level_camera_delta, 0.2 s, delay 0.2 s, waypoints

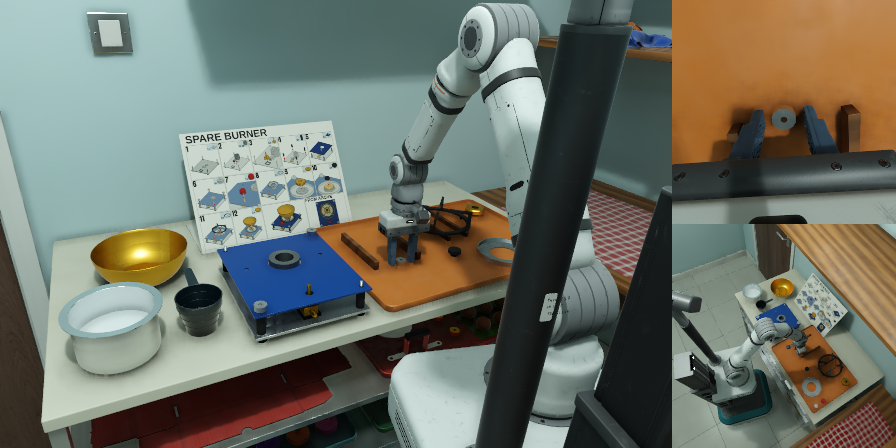R 171 564 1025, 1 100 -1, -93 0 -36, 40. Base. Camera 585, 1 42 91, 100 -3 0

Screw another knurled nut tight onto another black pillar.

R500502500500500500492 B500500501
